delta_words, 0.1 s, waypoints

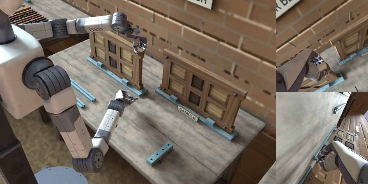R -29 1045 1118, 73 40 56, -66 18 73, 5, tips 15 35 125, 24 54 125, 6 56 126, -10 43 56, -22 42 51. L 19 814 1250, 10 99 -10, -72 0 -69, 21, tips 16 -28 125, 21 -64 125, 4 -64 125, -12 -64 121, -26 -64 109. Base. Camera 1098, 0 66 75, 100 -1 0

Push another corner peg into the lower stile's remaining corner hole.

R left 22 down 7 away 43 ccw 8 tipright 12 close 5t499511497i499497499m500494497r501499500l500500500 L right 0 tipaway 0 close 15t502485496i500506498m500505498r500502500l500501500 B500500500
